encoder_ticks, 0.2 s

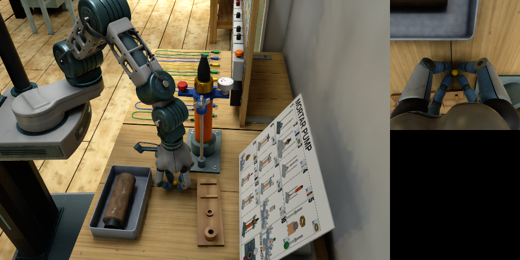R joints -40 83 39 103 0 38 -82, 479 -163 22, 0 0 -100, 78 63 0, 28, tips 0 -24 157, 23 0 157, 0 23 158, -23 0 158. Torso joints 575. Base. Camera 542 -793 794, 0 74 -67, 100 -1 -1
1595,2987,2494,3218,2049,2482,1117,28,0,-24,157,23,0,157,0,23,158,-23,0,158,575,0,0,2048

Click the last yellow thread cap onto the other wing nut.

1594,2987,2501,3220,2049,2471,1118,28,0,-24,157,23,0,157,0,23,158,-23,0,158,575,0,0,2048
